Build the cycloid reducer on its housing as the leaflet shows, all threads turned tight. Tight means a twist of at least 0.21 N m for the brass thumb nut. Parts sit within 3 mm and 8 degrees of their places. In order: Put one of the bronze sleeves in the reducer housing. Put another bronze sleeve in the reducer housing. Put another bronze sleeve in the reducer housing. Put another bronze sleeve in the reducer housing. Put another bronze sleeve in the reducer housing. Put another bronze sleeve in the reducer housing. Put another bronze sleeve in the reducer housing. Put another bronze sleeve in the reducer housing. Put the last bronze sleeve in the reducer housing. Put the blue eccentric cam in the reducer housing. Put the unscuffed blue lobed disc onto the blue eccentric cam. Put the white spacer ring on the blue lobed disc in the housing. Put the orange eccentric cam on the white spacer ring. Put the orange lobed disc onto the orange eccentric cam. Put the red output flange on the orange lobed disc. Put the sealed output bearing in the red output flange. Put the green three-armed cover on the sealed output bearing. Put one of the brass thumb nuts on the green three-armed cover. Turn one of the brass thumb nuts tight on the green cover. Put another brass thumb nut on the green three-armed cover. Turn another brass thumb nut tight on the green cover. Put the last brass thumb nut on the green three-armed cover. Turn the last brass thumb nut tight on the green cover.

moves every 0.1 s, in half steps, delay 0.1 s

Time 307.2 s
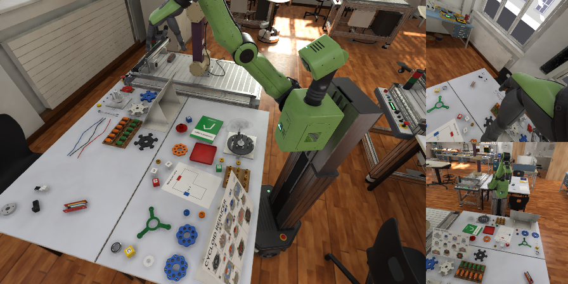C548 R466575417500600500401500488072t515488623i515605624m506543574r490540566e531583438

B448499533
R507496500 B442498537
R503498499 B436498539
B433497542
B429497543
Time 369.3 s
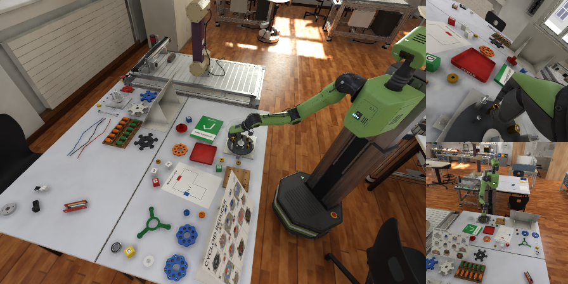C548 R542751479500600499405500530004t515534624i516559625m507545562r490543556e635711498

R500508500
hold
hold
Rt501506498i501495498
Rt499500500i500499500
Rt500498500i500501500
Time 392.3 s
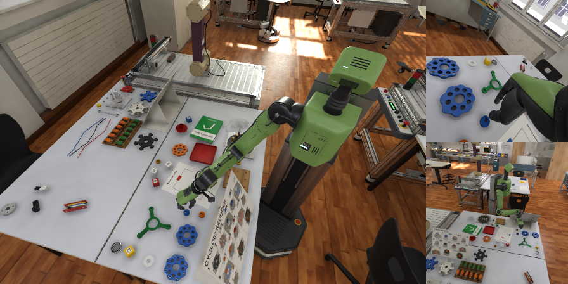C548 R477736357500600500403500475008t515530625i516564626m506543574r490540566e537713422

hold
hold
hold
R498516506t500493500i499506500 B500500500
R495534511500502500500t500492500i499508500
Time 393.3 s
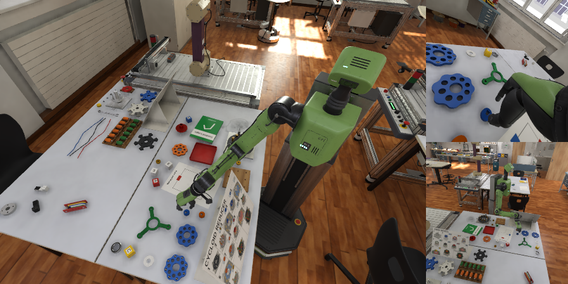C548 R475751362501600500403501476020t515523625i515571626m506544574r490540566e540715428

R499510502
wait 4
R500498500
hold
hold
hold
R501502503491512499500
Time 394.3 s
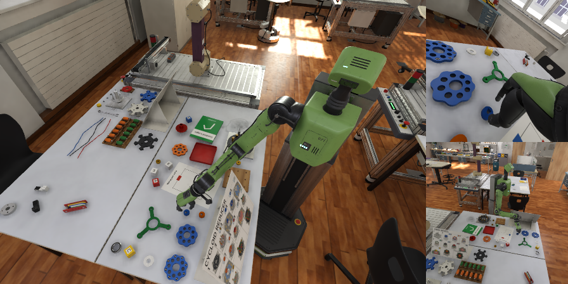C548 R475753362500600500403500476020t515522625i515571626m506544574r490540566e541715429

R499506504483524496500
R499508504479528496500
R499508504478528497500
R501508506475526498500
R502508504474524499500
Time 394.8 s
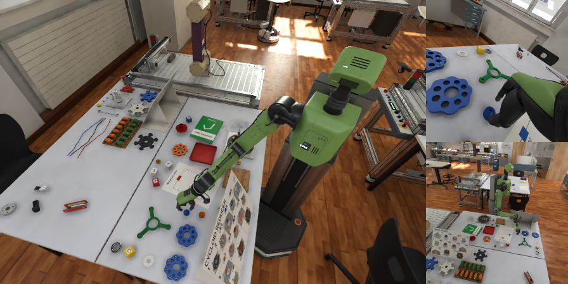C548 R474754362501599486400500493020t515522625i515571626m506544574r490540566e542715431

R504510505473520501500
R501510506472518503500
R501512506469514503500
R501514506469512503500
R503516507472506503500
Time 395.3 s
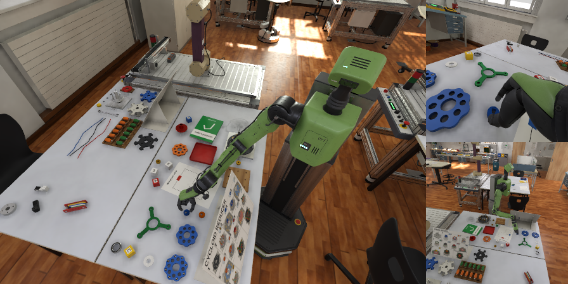C548 R475757363496593462401500511020t515522625i515571626m506544574r490540566e545715439

R501518506476502503500
R501524503484500502500
R500528500494498501500
R498518499
hold
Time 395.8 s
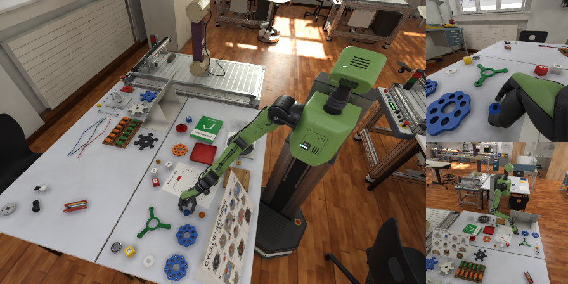C548 R475762363493585447401500513020t515522625i515571626m506544574r490540566e547715445

R500500500
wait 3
Rt500506500i500494500
hold
Rt500506500i500494500
Rt500503499i500496499
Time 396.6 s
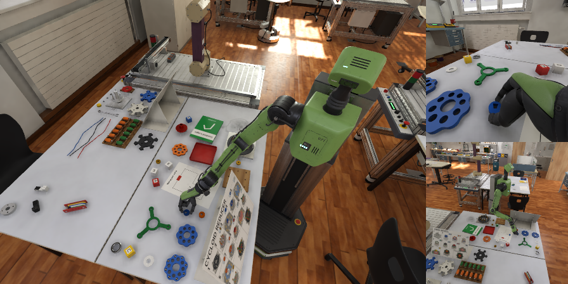C548 R475763363493585447401500513016t515525625i515569626m506543574r490540566e548715444

Rt500506498i501493498m500500498r500500498
Rm500500497r500500497
R499498497507498500500t500508498i501492498m500500497
R499498497520496499500m500500497r500500497
R500496493533488498500
R498496492545480497500t501508499m500500497r500500497
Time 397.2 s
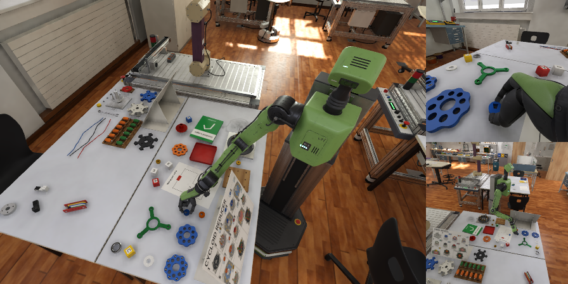C548 R475763363494588452401500512015t515525624i515568625m506544571r490540563e547716442

R497496491549472499500
R498498492545464501500
R500500493541460503500m500501498r500501499
R502500494537456505500
R502500494533452508500t500506499i501495499m500500499
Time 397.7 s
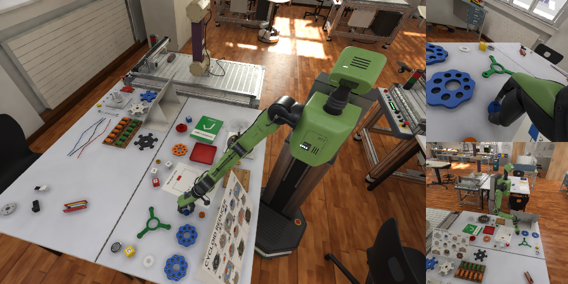C548 R475762362501599489401500485015t515526625i515567625m506544567r490541560e543716431

R503502495533448512500m500500501
R503502495530448513500
R503502495526450515500i500494499m500500501r500500501
R505502496524450518500
R506502499524446521500
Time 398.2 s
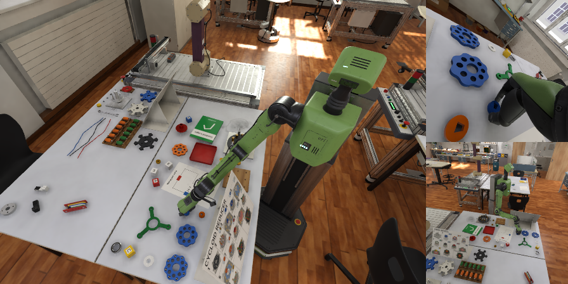C548 R475762362490598515417500444015t515526625i515568625m506544567r490541560e544717428

R506502499522452522500
R506502499517462518500
R504502498509476511500
R501502498504488505500
hold
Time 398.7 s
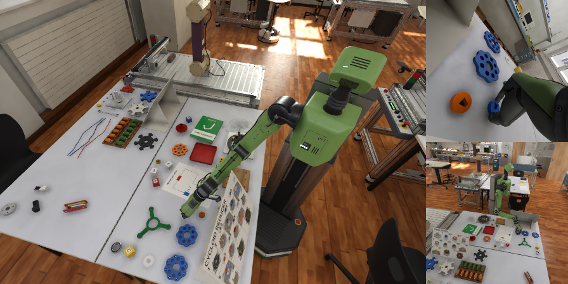C548 R475762362467592523443500418015t515526625i515568626m506544567r490541560e547718430

R500502500500500500500
hold
Rt500503499i501497499
Rt501500500i500499500
Rt500498500i500501500
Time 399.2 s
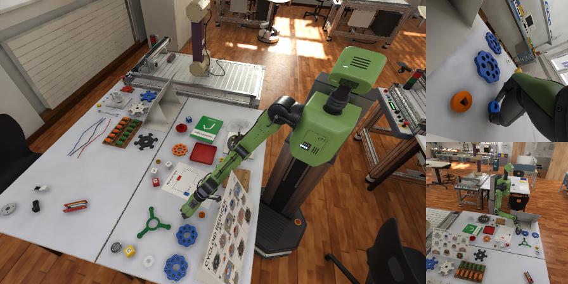C548 R475763362466591523444500417015t515526625i515568626m506544567r490541560e547718430

Rt501497500i500503500
Rt500496500i500504500
Rt500496500i500504500m500500502r500500501
Ri500502500m500499504r500499503
Rm500499505r500499504
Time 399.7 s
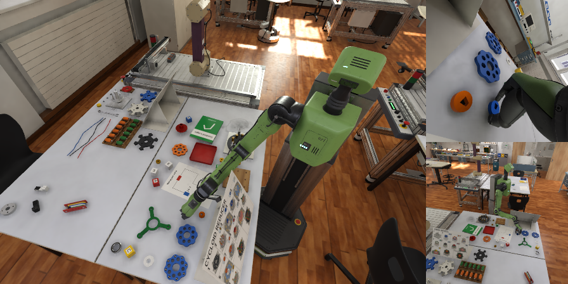C548 R475763362467591523444500417022t515522625i515573626m506544568r490541561e547718430

R499498502497508498500m500500504r500499504
R494498501492520490500
R490498501487534484500m500500502r500500502
R490500501480546480500
R492500502476552479500m500500501
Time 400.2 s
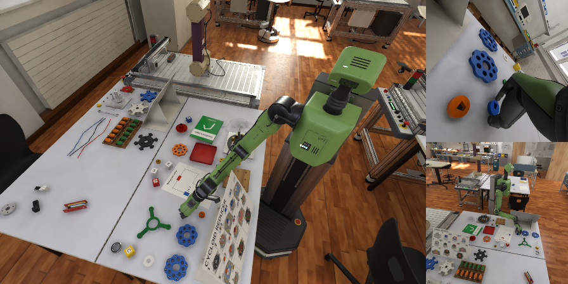C548 R474763362475594522434500425023t515520625i515573626m506543573r490540565e545717429

R493500503474554481500
R494500506472554484500t500501500
R496500507471552486500
R497500508472548488500
R498500506474540492500
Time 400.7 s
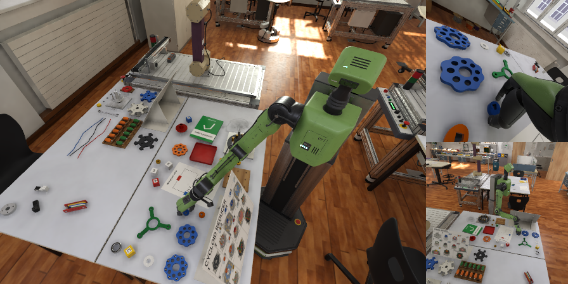C548 R474763362498600505407500463023t515521625i515573626m506543574r490540566e543716428

R499500504482528495500
R499500502489514498500
hold
hold
hold
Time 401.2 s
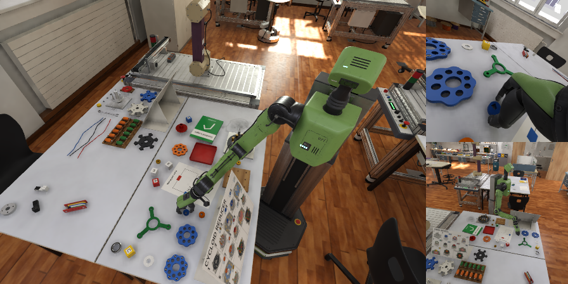C548 R474763362502600491401500484022t515521625i515573626m506543574r490540566e543716430

Rt500506500i500494500
hold
Ri500494500
Rt500501500i500498500
Rt501505499i501494499m500500499r500500499
Rt501506498i501493498m500500497r500500497
R501500498504494501500t501507498i501492498
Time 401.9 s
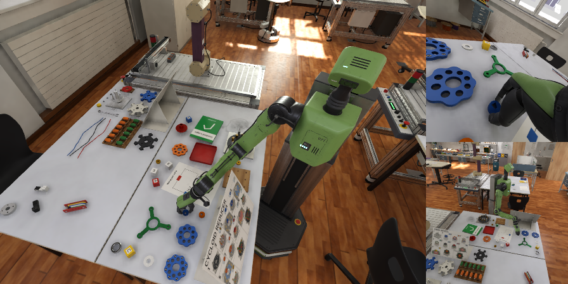C548 R474763362502600491401500484016t515525625i515569626m506543574r490540566e543716430

R501498498512484503500m500500497r500500497
R502498497518474505500m500500497r500500497
R502498494523466506500m500500497
R502498494525460509500
R502500497526456512500m500500497r500501498
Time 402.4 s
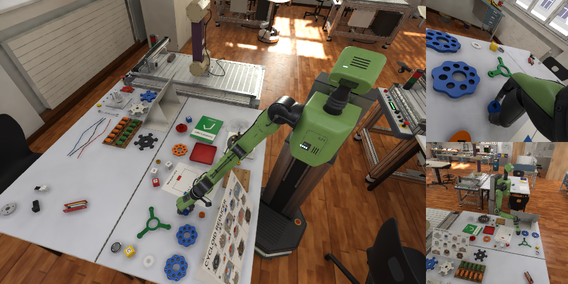C548 R474763362499600502405500468015t515525624i515568625m507543569r490540561e543716428

R504500498523456513500
R505500496523458513500
R505502496518462512500
R505502496516468513500
R506502499511478509500
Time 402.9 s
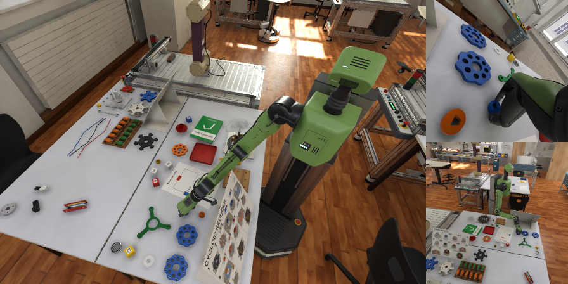C548 R474762362484597519424500435015t515525624i515568625m507543566r490541559e544717427

R503500499504488505500
hold
R500502500500500500500
hold
Rt500503500i500497500
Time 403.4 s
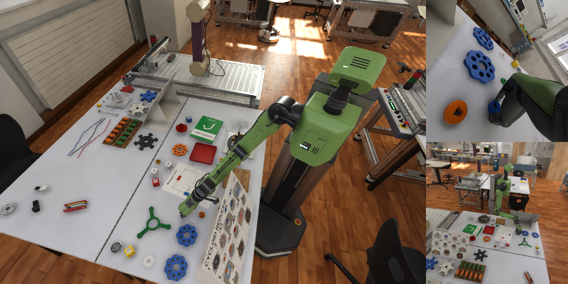C548 R474762362477595522431500427015t515525624i515568625m507543566r490541559e545717428

Rt501500500i500499500
Rt500498500i500501500
Rt500497500i500503500
hold
Rt500498500
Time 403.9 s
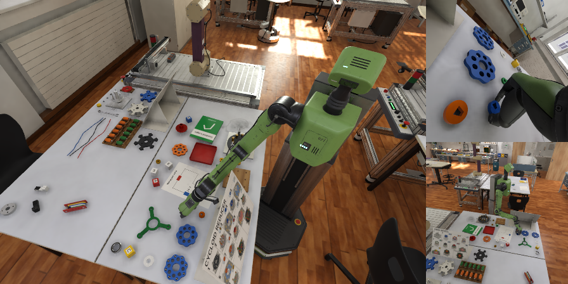C548 R474763362478595522431500428018t515523624i515570626m507543566r490541559e545717428

Ri500502500m500500504r500499503
Rm500500506r500499505
Rm500500506r500499505
Rm500500504r500500504
R497498501497506498500
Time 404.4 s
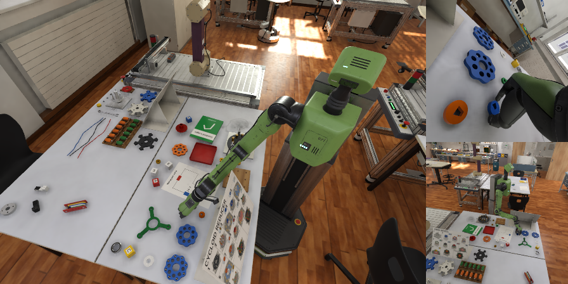C548 R474763362478595522431500428022t515521624i515573626m507543572r490540564e545717428

R494498501493518493500m500500502
R494498501489530488500
R493498500483538486500
R493500503478542486500
R495502504477544487500
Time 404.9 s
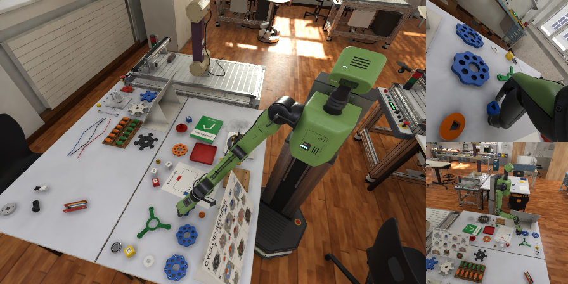C548 R473762362490598515417500445022t515521624i515573626m507543574r490540566e543716427

R497502505479542488500
R497504505479536491500
R498504503484524494500
hold
R501504503
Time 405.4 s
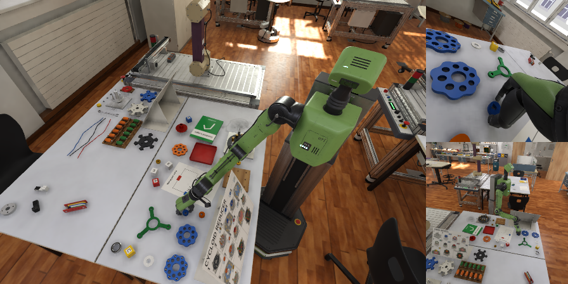C548 R473763362500600500404500472021t515521624i515572626m507543574r490540566e542716428

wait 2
Rt500505500i500495500
hold
Rt500505500i500494500
R502504501501500498500t500504500i500494500
Rt500503499i500495499
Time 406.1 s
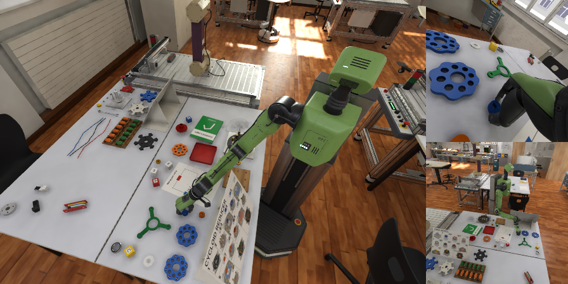C548 R473763362500600499404500472016t515525625i515570626m507543574r490540566e542716428

Rt501507498i501491497m500500498r500500498
Rt501511497i502487496m500500497r500500497
Ri502489497
R500494500m500500497r500500497
R500474500500504500500m500500497r500500497
R500466500500504500500m500500497
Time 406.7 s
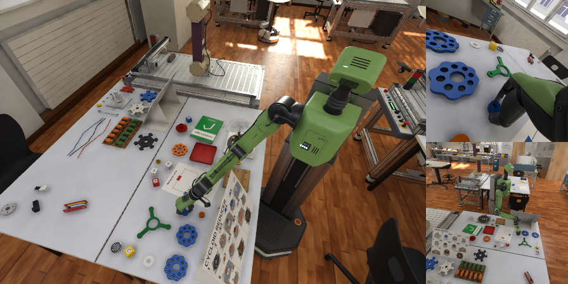C548 R473763362500600500404500473015t515526624i516568625m507543571r490540563e542716428

R501478498m500500497r500500497
hold
Rm500500497r500501497
hold
Rm500500497r500501498
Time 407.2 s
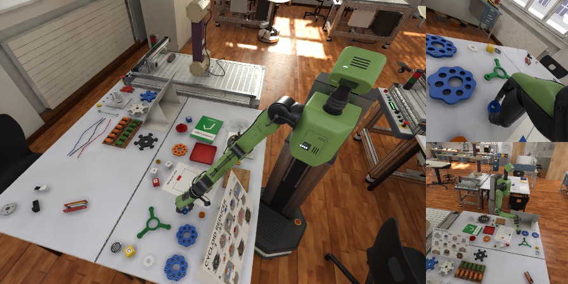C548 R473758362500600500403500475015t515526624i516568625m507543566r490541558e541715428

R502496501500502500500
R509478504500504500500
R517454507500506500500m500501499r500501499
R529428510500508500500
R536412512500510500500
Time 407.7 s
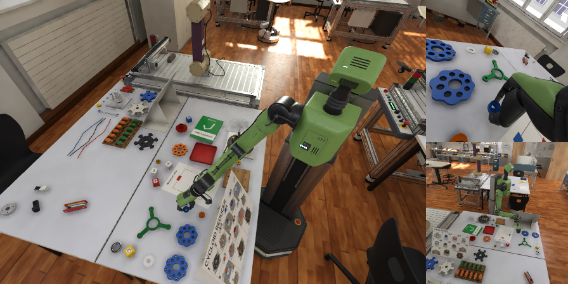C548 R475752363500600500403500478015t515526624i516568625m507544564r490542556e541715429

R534418510501510498500
R526434508501508498500
R516464506
R506486502
hold
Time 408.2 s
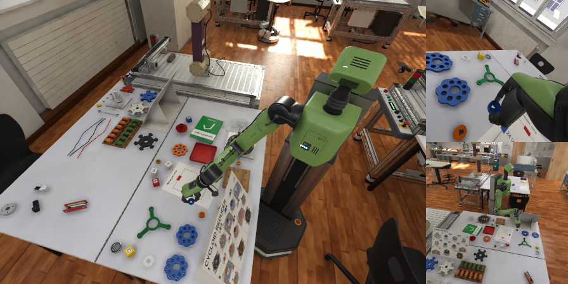C548 R482736365500600500401500484015t515526624i516568625m507544563r490543556e539714431

hold
hold
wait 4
B498500497
B493500488
R502500501t502511498i500490498m500501499r500501500 B485500475
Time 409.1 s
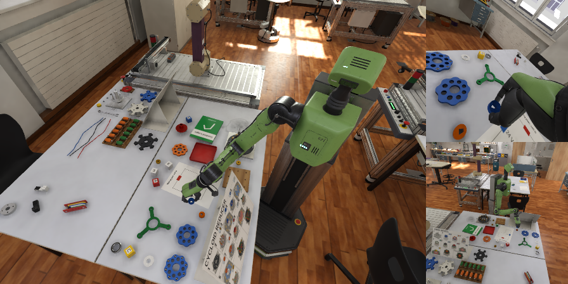C548 R482736366501600500401501484015t515526624i516568625m507544563r490543556e539714431

B476501461
R503498507 B468501449
B462502439
B457503431
B453503424
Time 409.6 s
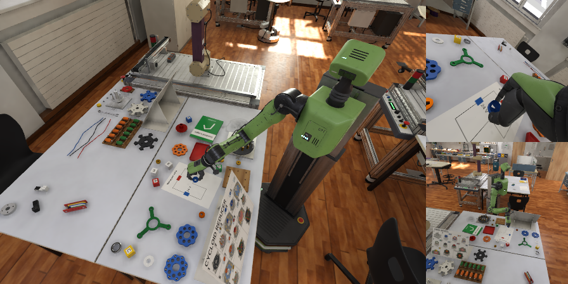C548 R486736402501600500400501501016t516526624i515568625m507545562r490543556e551714453

B450504422
R502498501500502500500 B449504420
B451504421
Rt500510497i502489497 B454503427
B457503433
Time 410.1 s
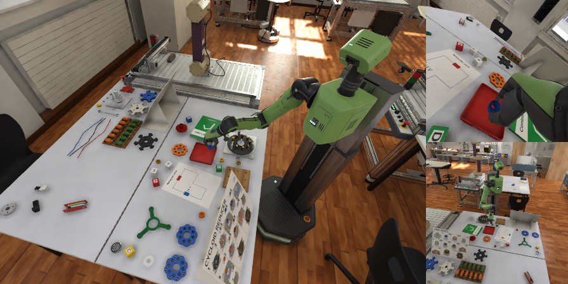C548 R507736459501600499405501530016t516526624i515568625m507545562r490543556e583714489

B462502440
B469502450
R498500499 B476501462
B484501476
B493501489
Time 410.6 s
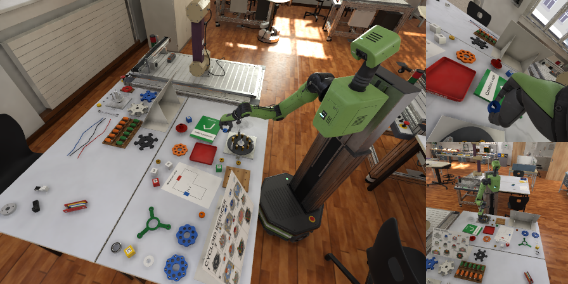C548 R529736492500600499411501547016t516526624i515568625m507545562r490543556e612714509

R496500495500498500500
hold
R498500499
Rt500512498
hold
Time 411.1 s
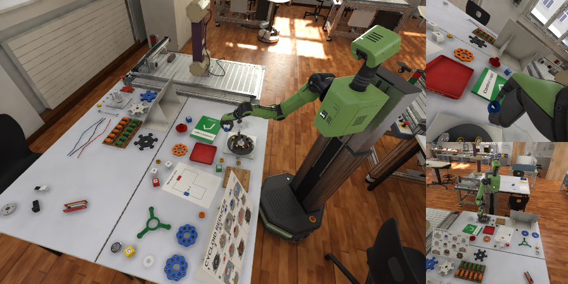C548 R530736493500600499412501547016t516526624i515568625m507545562r490543556e615714511

hold
hold
hold
hold
R519504493500496500500 B500500500
R539510485502488501500
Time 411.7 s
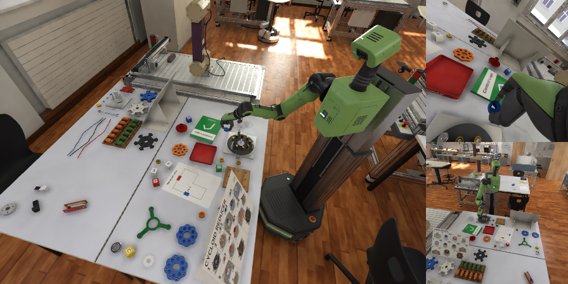C548 R530736493500600499412501547016t515526624i515568625m507545562r490543556e615714511

R562516476502480501500
R576520472502476501500
R586526468502472501500
R583528469502470501500
R568528473502472501500
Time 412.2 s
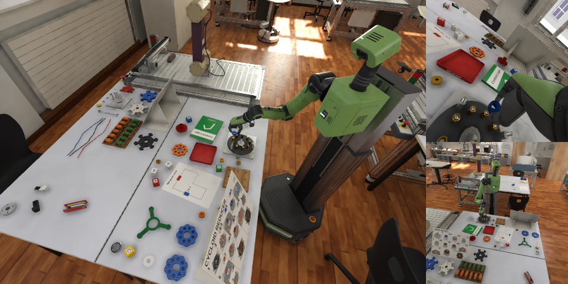C548 R545740488499600501405499531016t515526624i515568625m507545562r490543556e631717514

R549526480500478500500
R526518486500488500500
hold
hold
hold
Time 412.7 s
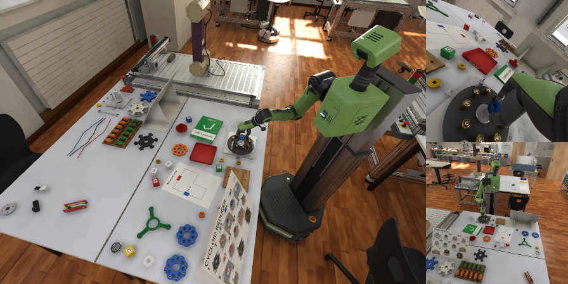C548 R556745484498600502401498515016t515526624i515568625m507545562r490543556e644717515

R499504497499500497500
R499508497
R498516499
R500520500
R500522500498500499500
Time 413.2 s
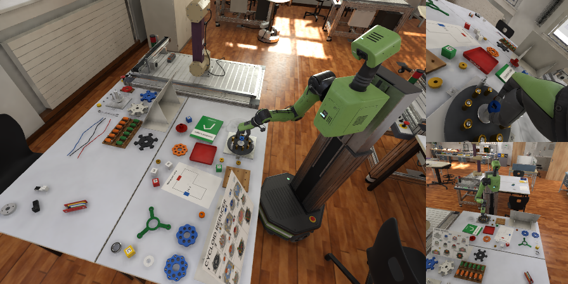C548 R556747483499600502401499516016t515526624i515568625m507545562r490543556e643717514

R500522500
R500524500498500499500
R502524501
R500522500
R500522500498500499500
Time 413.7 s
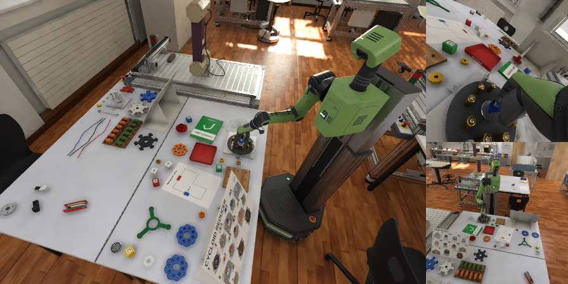C548 R556753483500600500401500515016t514526624i515568625m507545562r490543556e645718513

R501514498
hold
hold
hold
Rt501505499i501494499
Rt499500500i500499500
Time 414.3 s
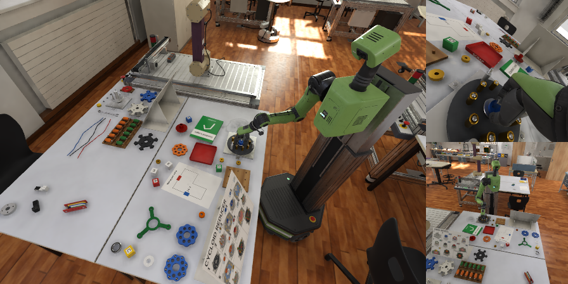C548 R556756483501600499401501515015t515527624i515569625m507545562r490543556e646718513

R500492500t500498500i500502500
R500476500500504500500
R493456507500512500500
R481442521500522500500
R470444535500530500500t500499500i500499500m500499505r500498504
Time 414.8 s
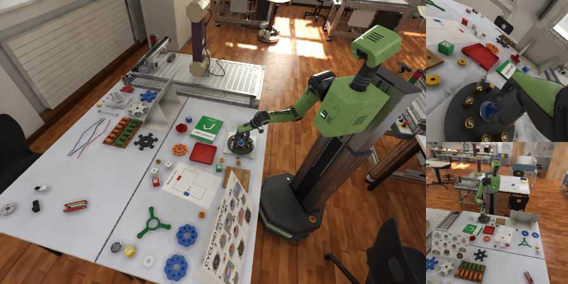C548 R555750484501600499402501521018t514525624i515571625m507545562r490543556e644717514

R462454542500534500500m500498507r500497506
R459466547500536500500m500499508r500498507
R459472552502536501500t501499500m499500506r500499506
R457478553502536501500m500500502r500500504
R456482555503536499500m500500502r500500503
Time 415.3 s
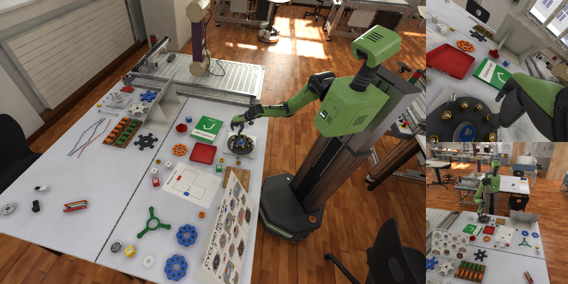C548 R546740496500600499413500549018t515524624i515570625m506544571r490541564e630714519

R455484557501536498500m500500502
R454486558502536501500
R455488557502534501500m500500502
R460490553500530500500
R470494538500520500500m500500501
